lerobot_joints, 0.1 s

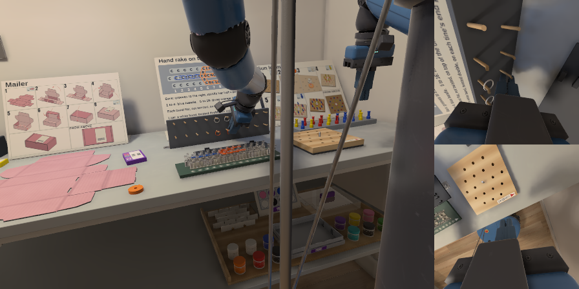R joints -5 -2 119 -1 -109 5, 435 -187 163, 14 0 -99, 0 -100 0, 2. L joints -17 18 62 -36 -52 -44, 647 152 46, 60 31 -74, -75 -11 -66, 6. Torso joints 755. Base. Camera -223 172 250, 96 4 -28, 2 -100 -8
{"right_j1.pos": -5.2, "right_j2.pos": -2.0, "right_j3.pos": 118.7, "right_j4.pos": -0.9, "right_j5.pos": -108.6, "right_j6.pos": 4.6, "right_grip.pos": 2, "left_j1.pos": -17.0, "left_j2.pos": 17.9, "left_j3.pos": 61.6, "left_j4.pos": -36.3, "left_j5.pos": -52.2, "left_j6.pos": -44.0, "left_grip.pos": 6, "t1.pos": 755.1, "forward.pos": 0.0, "left.pos": 0.0, "turn_left.pos": 0.0}

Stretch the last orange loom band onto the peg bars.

{"right_j1.pos": -5.2, "right_j2.pos": -2.1, "right_j3.pos": 118.7, "right_j4.pos": -0.9, "right_j5.pos": -108.6, "right_j6.pos": 4.6, "right_grip.pos": 6, "left_j1.pos": -17.1, "left_j2.pos": 17.4, "left_j3.pos": 62.3, "left_j4.pos": -36.3, "left_j5.pos": -52.4, "left_j6.pos": -44.0, "left_grip.pos": 9, "t1.pos": 755.1, "forward.pos": 0.0, "left.pos": 0.0, "turn_left.pos": 0.0}
